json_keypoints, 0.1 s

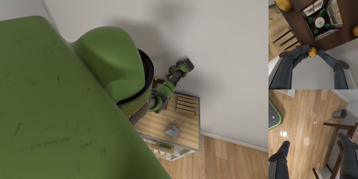R 340 -317 110, 40 -15 -90, 85 -31 43, 126, tips 0 -75 146, 12 74 147, -12 74 147. L 575 539 213, 2 -5 -100, -26 96 -5, 22, tips 0 20 145, 12 -18 147, -12 -20 147. Base. Head 68 55. Camera 61 68 998, 22 54 -82, 93 -38 0
{"right": {"points": [292.1, -299.0, 218.8, 278.0, -293.8, 79.1, 402.1, -339.3, 141.3], "thumb": [0.0, -74.9, 145.6], "index": [11.5, 73.7, 146.7], "middle": [-11.5, 73.7, 146.7]}, "left": {"points": [573.1, 544.9, 332.8, 569.4, 559.7, 211.9, 580.5, 519.1, 213.9], "thumb": [0.0, 20.1, 145.0], "index": [11.5, -18.2, 147.0], "middle": [-11.5, -20.1, 146.6]}, "base": [0.0, 0.0, 0.000], "head": [1.181, 0.952]}

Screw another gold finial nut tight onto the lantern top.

{"right": {"points": [291.5, -299.0, 219.1, 277.5, -293.7, 79.4, 401.6, -339.2, 141.6], "index": [11.5, 73.6, 146.8], "middle": [-11.5, 73.6, 146.8]}, "left": {"points": [570.7, 541.2, 331.6, 564.2, 545.3, 211.2, 583.7, 530.8, 212.1], "thumb": [0.0, 15.9, 146.0], "index": [11.5, -17.7, 146.8], "middle": [-11.5, -15.3, 146.7]}, "base": [-0.1, 0.1, 0.000]}
